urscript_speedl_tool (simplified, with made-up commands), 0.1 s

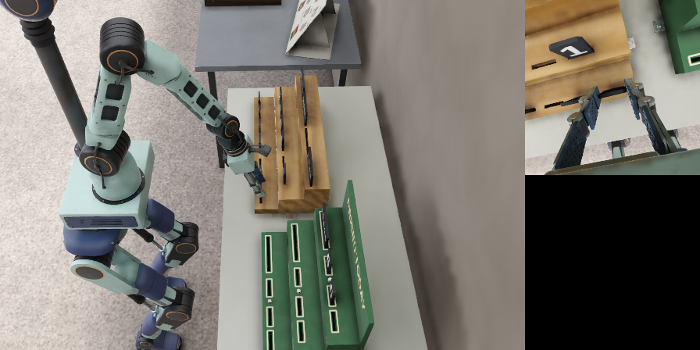R -22 1213 905, 33 94 1, 2 0 -100, 43. Base. Camera 1310, -1 79 61, 100 1 0

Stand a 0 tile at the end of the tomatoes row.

speedl(in_tool([0.091, 0.109, -0.145, 0.00, 0.00, 0.00]), a=5)
rq_move(187)
set_base([0.000, 0.000, 0.00])
